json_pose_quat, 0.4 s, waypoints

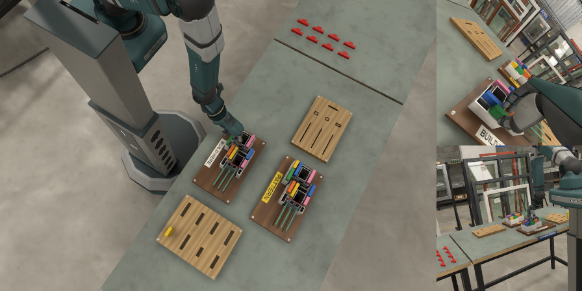R 18 -427 956, -8 0 -100, -1 -100 0, 17, tips 15 30 124, 22 61 125, 4 62 125. Base. Camera -350 -583 1960, 29 16 -94, 53 -85 2
{"arm": {"position": [0.018, -0.427, 0.956], "rotation": [0.000, 0.999, -0.007, -0.042], "gripper": 0.017, "thumb": [0.015, 0.030, 0.124], "index": [0.022, 0.061, 0.125], "middle": [0.004, 0.062, 0.125]}, "base": [0.000, 0.000, 0.000]}

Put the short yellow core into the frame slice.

{"arm": {"position": [0.046, -0.425, 0.977], "rotation": [-0.002, 1.000, -0.001, -0.020], "gripper": 0.018, "thumb": [0.015, 0.029, 0.124], "index": [0.022, 0.063, 0.125], "middle": [0.004, 0.063, 0.125]}}
